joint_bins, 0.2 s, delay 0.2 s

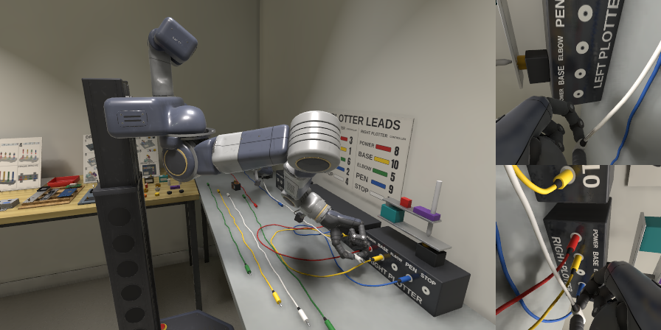R joints 42 99 -129 107 34 -87 73, 481 -363 70, -5 -77 -64, 100 -9 3, 1, tips 18 35 106, 19 57 108, 7 45 63, -10 43 56, -22 42 51. L joints 62 68 -106 110 3 -93 37, 484 367 71, 2 77 -63, -100 0 -3, 0, tips 17 -36 106, 24 -56 108, 7 -46 62, -10 -43 55, -22 -42 50. Torso joints 525. Base. Camera 41 -814 486, 29 92 -27, 95 -30 -1

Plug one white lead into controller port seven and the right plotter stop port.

156 128 128 137 96 160 113 0 128 130 126 129 126 126 128 128 128 128 128 128 128 128 128 115 127 125 135 126 127 125 0 128 128 128 128 128 128 128 128 128 128 128 128 128 128 128 128 128 128 128
